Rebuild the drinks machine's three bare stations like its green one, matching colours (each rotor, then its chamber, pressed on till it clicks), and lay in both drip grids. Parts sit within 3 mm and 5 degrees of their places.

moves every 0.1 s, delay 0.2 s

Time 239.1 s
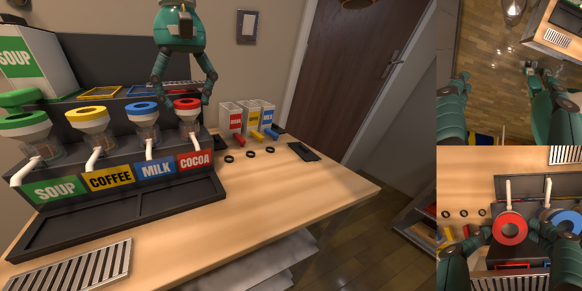C531 R485521325500600500406500466063t500460645i512540646m488540646e559472325 L409482201499600499579501561126t500575645i512426647m488426647e405435127 E462531

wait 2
R500493500
R500484500500501500500e499489501
R500477500500506500500
R501475500500511500500
R500475500499515500500
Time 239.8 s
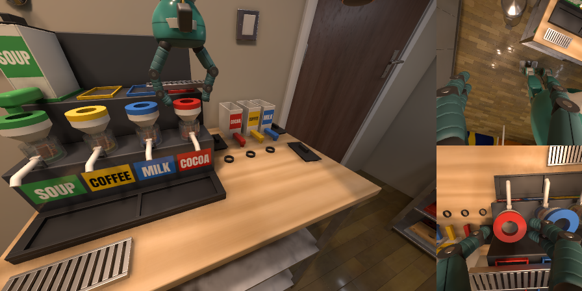C531 R485516325500600500406500467064t500459645i512540646m488540646e558468325 L409482201499600499579501561126t500575645i512426647m488426647e405435127 E462531

R500478501499518500500t500498500i500502500m500503500
R499481502499519500500
R499482503499519500500
R498483504499519500500e497487499
R498485505499518500500e499481498
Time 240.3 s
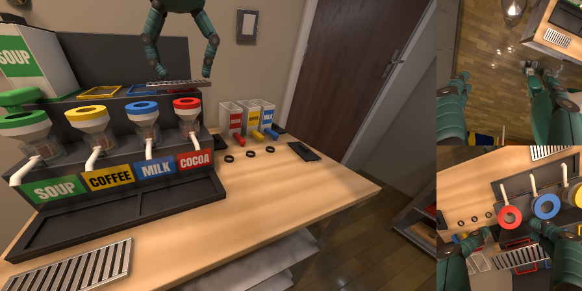C531 R485504325499600499400499497067t500457645i512541646m488542646e557463325 L409482201499600499579501561126t500575645i512426647m488426647e405435127 E462531

R497486508499518500500e499483498
R497487511499519500500e497489499
R496490512499519500500
R496492513499519500500
R495493513499519501500
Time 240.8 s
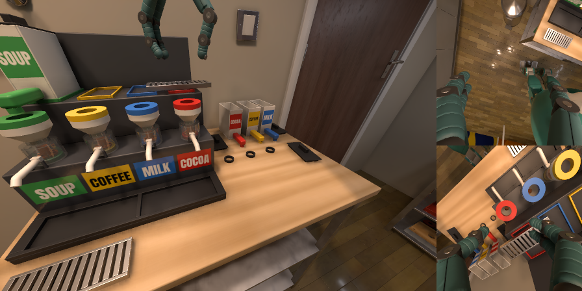C531 R483497329498600497405499532068t500457645i512542646m488542646e556456325 L409482201500600499579501561126t500575645i512426647m488426647e405435128 E462531

R495495513500519501500
R495498512500519501500
R496500512500518501500
R496501512499518501500
R495502512499519500500
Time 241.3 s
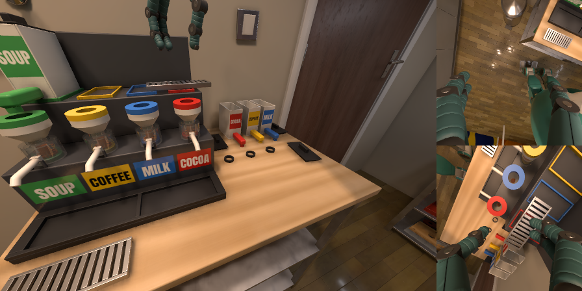C531 R481494335496600497420499560068t500457645i512542646m488542646e554455324 L409482201499600499579501561126t500575645i512426647m488426647e405435127 E462531

R494504512500519500500
R494507513500519501500
R493510515500518501500
R493512517500516501500
R493512515500512501500
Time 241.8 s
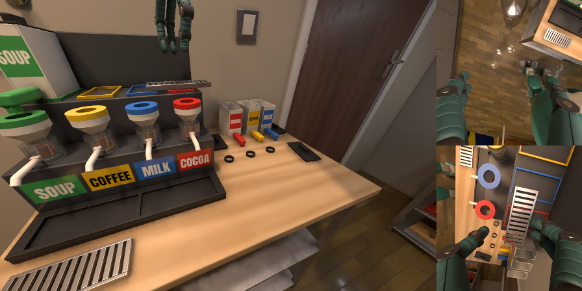C531 R478496343494600497449499586068t500457645i512542646m488542646e550456324 L409482201499600499579501561126t500575645i512426647m488426647e405435127 E462531

R495510511500508500500
R497506506500504500500
hold
hold
hold
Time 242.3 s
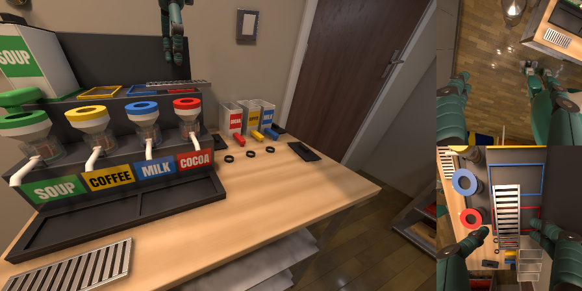C531 R475501349493600498464499593068t500457645i512542646m488543646e547458324 L409482201499600499579501561126t500575645i512426647m488426647e405435127 E462531

hold
R501508499
R502517498500501500500e506505501
R502523498
R502523498
R501522499
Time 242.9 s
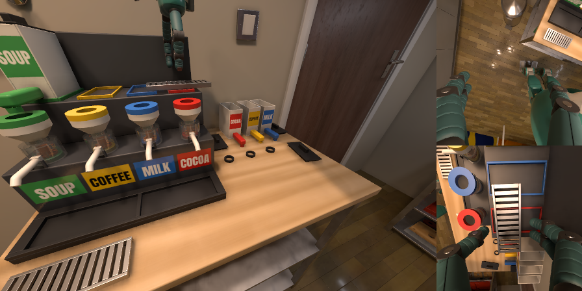C531 R476506348493600498464499593068t500457645i512542646m488543646e549460325 L409482201499600499579501561126t500575645i512426647m488426647e405435127 E462531

R500516500
R500509499
hold
R500500500
Rt500504500i500496500m500495500
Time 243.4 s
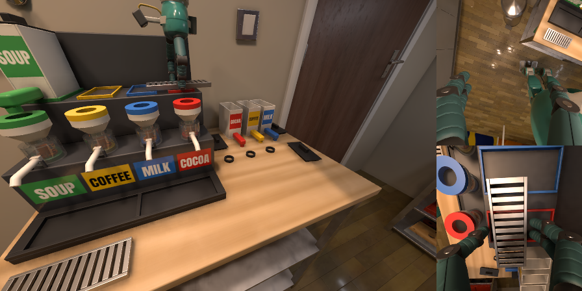C531 R476514348493600498464499593068t500457645i512542646m488543646e550464325 L409482201499600499579501561126t500575645i512426647m488426647e405435127 E462531

Rt500512500i500488500m500488500
Rt500512500i500488500m500488500
Rt500503500i500498500m500498500
Rt500508498i500495499m500496499
Rt500517496i500489498m500489498
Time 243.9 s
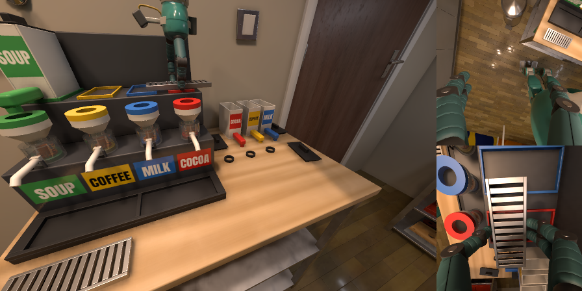C531 R476514348493600498464499593053t500465645i512535646m488535646e550464325 L409482201499600499579501561126t500575645i512426647m488426647e405435127 E462531

Rt500521495i500484497m500484497
hold
Rt500522494i500481496m500481496
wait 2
R501494497
R501488491
R502485477
R504486464500501500500
R506489454
R507493449e512493500
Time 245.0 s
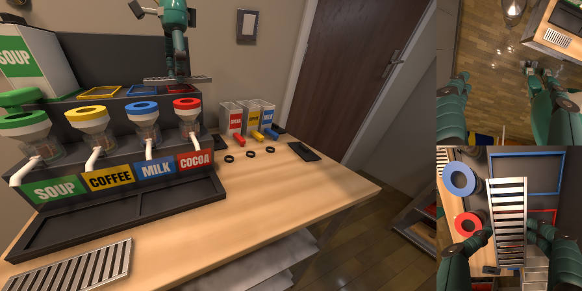C531 R477510341493600498464499593052t500465645i512535646m488535646e553462325 L409482201499600499579501561126t500575645i512426647m488426647e405435127 E462531

R508499447
R508505448
R508513449
R507519452
R506527456
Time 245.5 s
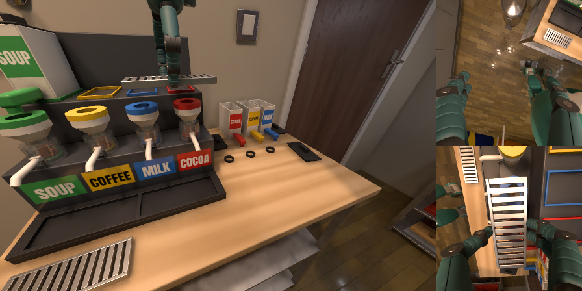C531 R480509314493600499465498594052t500465645i512535646m488535646e557461325 L409482201499600499579501561126t500575645i512426647m488426647e405435127 E462531

R504533460
R504539466
R503542472
R505544478e496523499
R508544483
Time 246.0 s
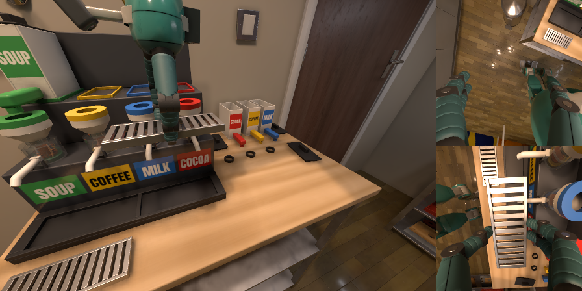C531 R483526292493600499465499594052t500465645i512535646m488535646e554472325 L409482201499600499579501561126t500575645i512426647m488426647e405435127 E462531

R511545486
R513545487500501501500
R515544489
R515541490
R512532493
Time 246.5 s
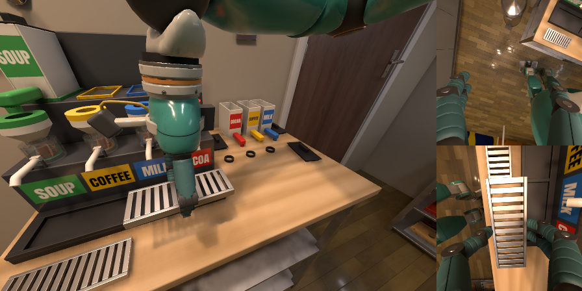C531 R488551284493600499466499594052t500465645i512535646m488535646e556486323 L409482201499600499579501561126t500575645i512426647m488426647e405435127 E462531

R508521496
R504509498
hold
hold
hold
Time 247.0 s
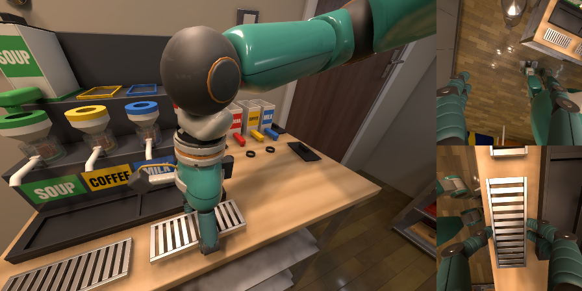C531 R493563281492600499466498594052t500465645i512535646m488535646e559492321 L409482201499600499579501561126t500575645i512426647m488426647e405435127 E462531

hold
R500504501
R500508501
R501510501
R501508501
R500507500
R500505500e499500500
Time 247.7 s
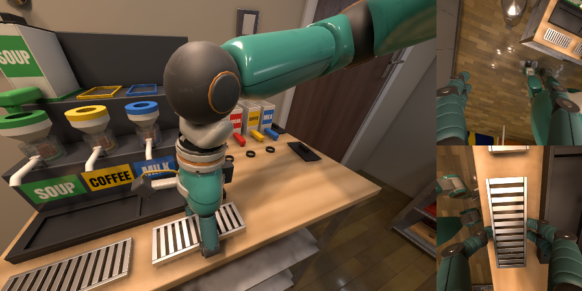C531 R493566281493600499466499594052t500465645i512535646m488535646e559494321 L409482201499600499579501561126t500575645i512426647m488426647e405435127 E462531

hold
R500501500t500517497i500486498m500487498
Rt500506499i500495499m500496499
Rt500499500i500501500m500501500
Rt500498500i500502500m500502500
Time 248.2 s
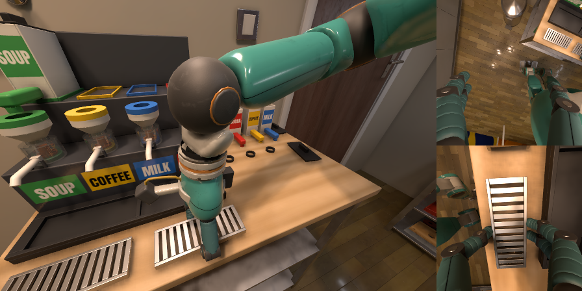C531 R493568282493600499466498594053t500465645i512535646m488535646e559494321 L409482201499600499579501561126t500575645i512426647m488426647e405435127 E462531

Rt500497500i500503500m500503500
Rt500496500i500504500m500504500
Rt500495500i500504500m500505500
Rt500495500i500502500m500505500
Rt500496501i500501500m500506501
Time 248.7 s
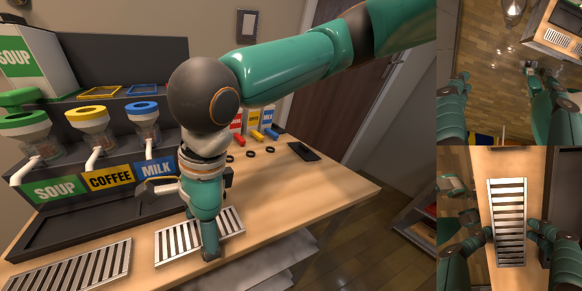C531 R493568281493600499466499594061t500461645i512539646m488538646e559494321 L409482201499600499579501561126t500575645i512426647m488426647e405435128 E462531

Rt500497501
Rm500506501
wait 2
R500493501
R499483501500499500500m500505500
R495472504500494499500t500501500m500500499
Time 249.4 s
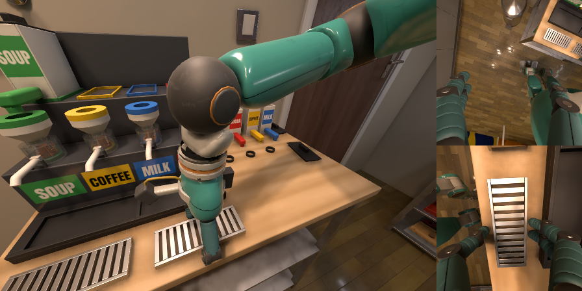C531 R493568281493600499466498594067t500457646i512540646m488541647e559494321 L409482201499600499579501561126t500575645i512426647m488426647e405435128 E462531

R491465507501489498500t500504499i500498500m500496499
R489457510501485498500m500495500
R490452513501483497500t500502499m500498500
R495451517502482497500t500508499i500492499m500493500
R500453519502482497500t500503500i500497500m500497500e502462504
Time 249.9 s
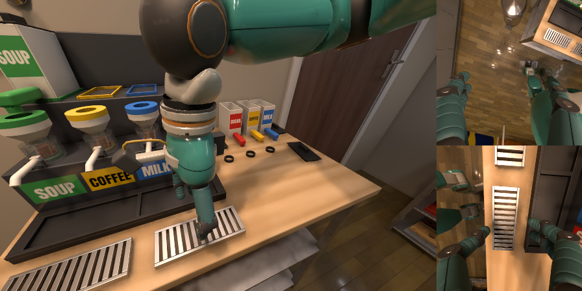C531 R490552284495600499453498588064t500459645i512539646m488541646e556484323 L409482201499600499579501561126t500575645i512426647m488426647e405435127 E462531

R507454522502482497500t500500501i500501500m500499500
R514456525502483497500t500497501
R521462529502484497500
R524467533502484498500
R525474537502483498500
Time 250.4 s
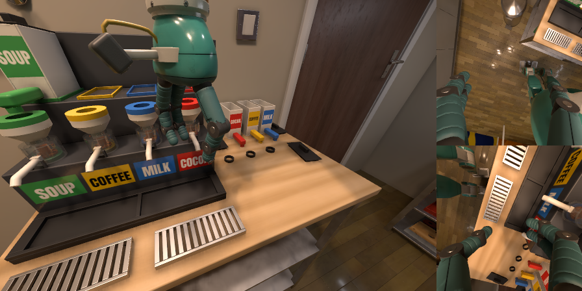C531 R493525297500600502425499566059t500461646i512537646m488538646e563463325 L409482201499600499579501561126t500575645i512426647m488426647e405435127 E462531

R526481540503483498500
R524489544503483498500
R521495548503482498500
R517502550504482498500
R514508551504482499500
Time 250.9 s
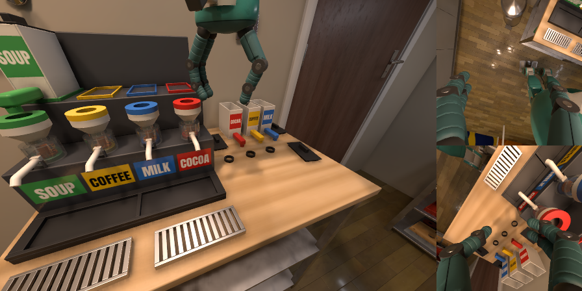C531 R507514318502600506408499540060t500461646i512538646m488538646e581456321 L409482201500600499579501561126t500575645i512426647m488426647e405435127 E462531

R511512551504482499500
R509514551504482499500
R507516551504482499500e501504500
R506517550504482500500
R505517550504482500500
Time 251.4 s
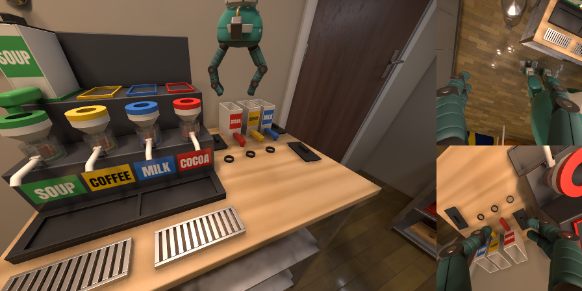C531 R513518343501599512401499511060t500461646i512538646m488538646e585458320 L409482201499600499579501561126t500575645i512426647m488426647e405435127 E462531

R506519550504482500500
R505518548504483500500
R505515544504484500500
R504511533503488500500
R502507521502492501500
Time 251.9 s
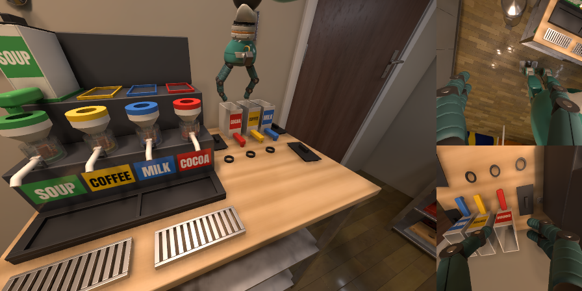C531 R516529372496598518403500476060t500461646i512538646m488538646e581465322 L409482201499600499579501561126t500575645i512426647m488426647e405435127 E462531

R501504510
hold
R500500500
hold
hold
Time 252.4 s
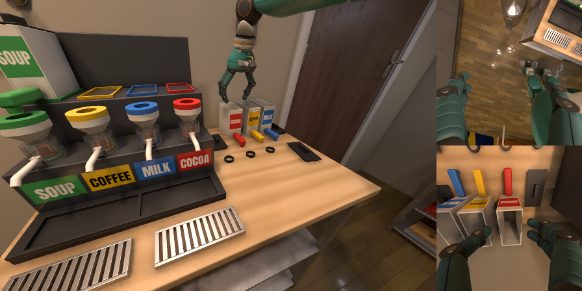C531 R517531380493598519406500466060t500461646i512538646m488538646e579466322 L409482201499600499579501561126t500575645i512426647m488426647e405435127 E462531

R499508502
R498516503
R498521503
R498520502
R499519501
R500516500
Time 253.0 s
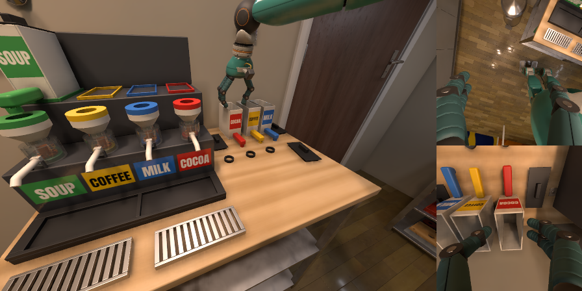C531 R517537381493598519406500467060t500461646i512538646m488538646e578469323 L409482201499600499579501561126t500575645i512426647m488426647e405435127 E462531

R500509500
R500503500
hold
Rt500504500i500496500m500496500
Rt500505500i500495500m500495500
Rt500505500
